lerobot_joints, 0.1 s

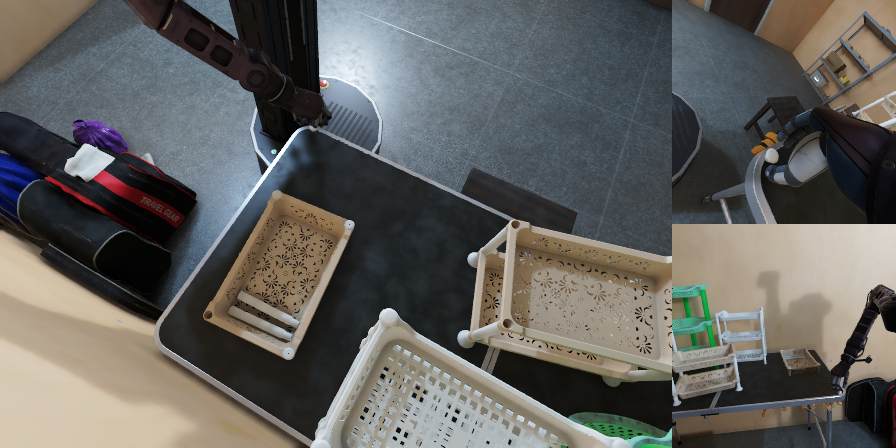R joints 67 117 -129 134 -156 3 -155, 185 -316 734, 5 3 -100, 86 50 5, 34, tips 12 16 104, 20 63 105, 5 62 106, -8 34 55, -18 33 50. Torso joints 570. Camera 506 -802 1475, -18 35 -92, 88 48 1
{"j1.pos": 67.1, "j2.pos": 117.5, "j3.pos": -128.9, "j4.pos": 134.0, "j5.pos": -156.0, "j6.pos": 3.0, "j7.pos": -155.2, "grip.pos": 42, "thumb_x.pos": 12.5, "thumb_y.pos": 16.1, "thumb_z.pos": 104.4, "index_x.pos": 20.1, "index_y.pos": 62.6, "index_z.pos": 105.1, "middle_x.pos": 5.3, "middle_y.pos": 62.4, "middle_z.pos": 105.5, "ring_x.pos": -8.4, "ring_y.pos": 33.7, "ring_z.pos": 55.2, "little_x.pos": -17.6, "little_y.pos": 32.8, "little_z.pos": 50.2, "t1.pos": 570.0}

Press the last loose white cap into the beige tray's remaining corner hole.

{"j1.pos": 67.5, "j2.pos": 117.1, "j3.pos": -129.2, "j4.pos": 133.7, "j5.pos": -155.9, "j6.pos": 3.1, "j7.pos": -155.1, "grip.pos": 43, "thumb_x.pos": 12.3, "thumb_y.pos": 16.2, "thumb_z.pos": 104.4, "index_x.pos": 20.6, "index_y.pos": 62.1, "index_z.pos": 105.6, "middle_x.pos": 5.7, "middle_y.pos": 63.4, "middle_z.pos": 105.1, "ring_x.pos": -8.4, "ring_y.pos": 33.6, "ring_z.pos": 55.2, "little_x.pos": -17.4, "little_y.pos": 32.9, "little_z.pos": 50.3, "t1.pos": 570.0}
